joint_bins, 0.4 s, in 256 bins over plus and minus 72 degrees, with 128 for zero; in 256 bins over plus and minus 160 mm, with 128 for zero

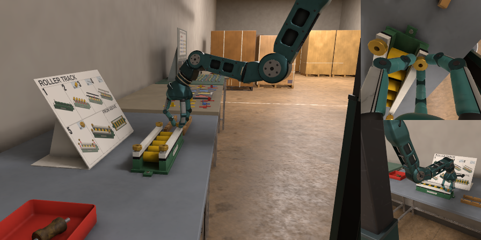R joints 26 16 85 11 -63 164, 504 -184 78, 0 1 -100, -98 19 0, 21, tips 0 -19 151, 15 9 151, -17 10 151. Torso joints 826. Base. Camera 442 895 349, 5 -97 -23, -100 -5 0

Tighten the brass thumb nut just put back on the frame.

131 129 126 141 124 108 40 128 116 133 142 135 135 113 137 136 128 128 128 128
